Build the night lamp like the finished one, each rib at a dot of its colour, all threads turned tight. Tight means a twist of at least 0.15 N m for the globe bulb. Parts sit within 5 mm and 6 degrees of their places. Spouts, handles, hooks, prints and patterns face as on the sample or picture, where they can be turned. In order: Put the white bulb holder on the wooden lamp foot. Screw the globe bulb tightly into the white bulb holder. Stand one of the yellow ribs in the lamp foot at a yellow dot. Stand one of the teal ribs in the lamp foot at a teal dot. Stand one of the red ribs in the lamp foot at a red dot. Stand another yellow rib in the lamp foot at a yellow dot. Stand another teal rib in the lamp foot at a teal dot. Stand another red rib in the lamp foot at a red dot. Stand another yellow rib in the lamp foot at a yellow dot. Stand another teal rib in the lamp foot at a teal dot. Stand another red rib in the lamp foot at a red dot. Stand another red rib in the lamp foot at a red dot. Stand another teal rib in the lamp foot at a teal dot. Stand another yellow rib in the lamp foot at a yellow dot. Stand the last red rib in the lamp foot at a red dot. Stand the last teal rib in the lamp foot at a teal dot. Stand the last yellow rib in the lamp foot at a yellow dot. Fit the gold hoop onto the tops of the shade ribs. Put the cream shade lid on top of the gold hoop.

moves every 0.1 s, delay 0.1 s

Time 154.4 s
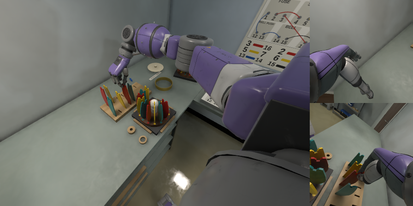C549 R462595365499600499429499430000t515540623i518553625m507543569r490541561e531541338 L386536263500600500565500424096t515512623i521394624m504394625r487393622e391528182 E459549

R500449498500501499500m500500497r500501497e504475503
R505448499500503500500e509474503
R512447499499507500500m500500497r500501498e519477502
R524450501499513501500e533481502
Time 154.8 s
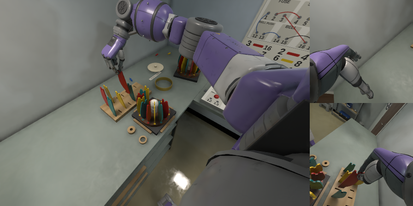C549 R462573365499600500427499431000t514540623i518553625m507543566r490541558e534532339 L386536263500600500565500424096t515512623i521394624m504394625r487393622e391528182 E459549

R535454503499518501500t504519492m500501498r500501499e547485499
R546463505498522502500e558489494
R550477506498525502500
R547489506499524502500
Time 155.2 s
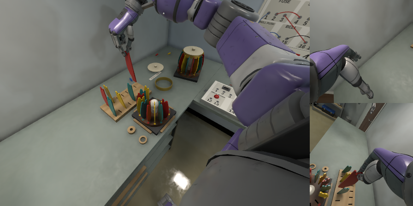C549 R476554366497600499412497452000t515540623i518553625m507544564r490542556e553524338 L387536263500600500565500424096t515512623i521394624m504394625r487393622e391528182 E459549

R541501506499520502500
R531512505499515501500
R520523503499509500500
R509533502499504500500
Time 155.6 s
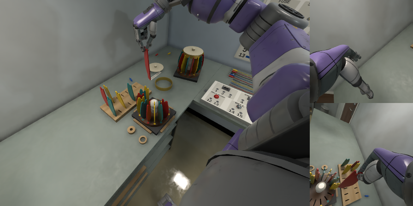C549 R494553368494600499402494481000t515540623i518553625m507544563r490543556e574526332 L386535263500600500565500424096t515512623i521394624m504394625r487393622e391528182 E459549

R503539501
R500542500500500500500
R500540500
R501537500
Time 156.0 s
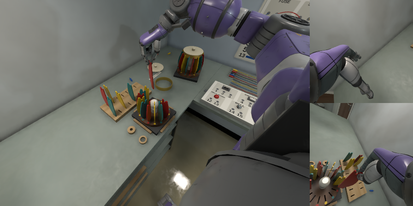C549 R496569368494600498401494485000t515540623i518553625m507544563r490543556e579530330 L387535263500600500565500424096t515512623i521394624m504394625r487393622e391528182 E459549

R501530500t505520492m500501499r500501499
R500520500e501501499
R500512500
hold
